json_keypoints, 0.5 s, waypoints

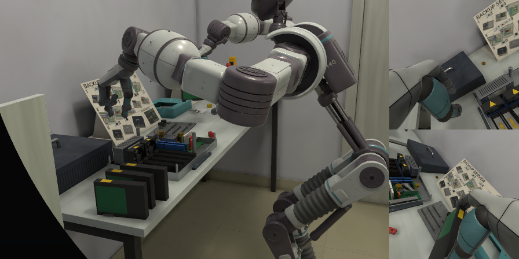R 567 -163 1004, 1 0 -100, 82 57 1, 119, tips 21 -23 146, 31 139 147, 6 139 149. L 590 463 1013, 0 0 -100, -100 0 0, 16, tips 21 -32 153, 23 -84 155, 9 -54 93. Base. Camera -138 1529 1325, 38 -88 -29, -92 -38 -4
{"right": {"points": [566.1, -163.3, 1123.7, 509.9, -202.7, 1003.2, 623.8, -122.9, 1004.3], "thumb": [21.3, -22.9, 145.8], "index": [30.5, 139.1, 146.8], "middle": [6.2, 138.9, 148.5]}, "left": {"points": [590.1, 463.3, 1132.9, 572.0, 463.0, 1012.9, 608.5, 463.1, 1013.0], "thumb": [21.3, -32.1, 152.9], "index": [22.6, -83.9, 154.8], "middle": [8.9, -54.0, 93.1]}, "base": [0.0, 0.0, 0.000]}

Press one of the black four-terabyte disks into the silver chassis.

{"right": {"points": [540.3, -39.4, 1128.9, 478.6, -68.4, 1008.2, 604.1, -8.7, 1009.7], "thumb": [20.1, -1.4, 150.8], "index": [28.5, 115.0, 152.8], "middle": [6.2, 126.9, 150.5]}, "left": {"points": [589.6, 463.4, 1133.3, 571.4, 462.9, 1013.2, 608.3, 463.0, 1013.3], "thumb": [21.2, -32.9, 152.8], "index": [23.3, -83.1, 154.2], "middle": [8.8, -53.9, 93.2]}, "base": [-0.2, 0.1, 0.000]}
